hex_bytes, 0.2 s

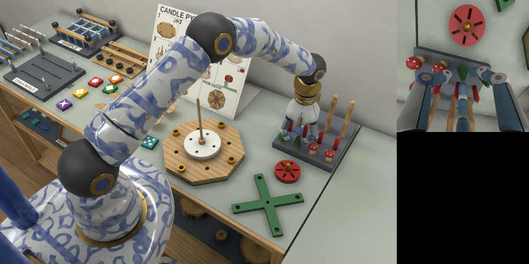R 238 805 726, 0 100 0, -63 0 78, 28, tips 0 -22 147, 20 11 147, -19 11 147. Base. Camera 879, -6 72 69, 100 8 0

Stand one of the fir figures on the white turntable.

7FC80085D800800800DD38008258007E67F18008227ED801800800800
